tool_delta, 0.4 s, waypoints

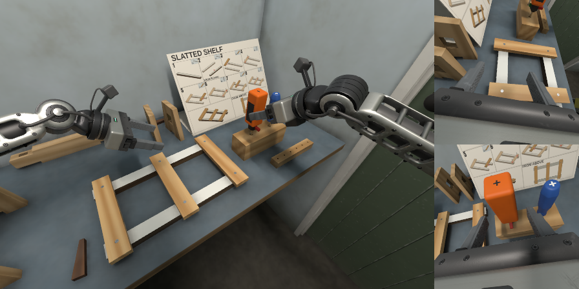R 134 280 442, -45 58 68, 83 0 55, 72. L -176 328 391, 72 57 39, 48 0 -88, 79. Base. Camera 457, 0 68 74, 100 0 0

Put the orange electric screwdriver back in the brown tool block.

R473548446500500500508 L500500500 B499500500
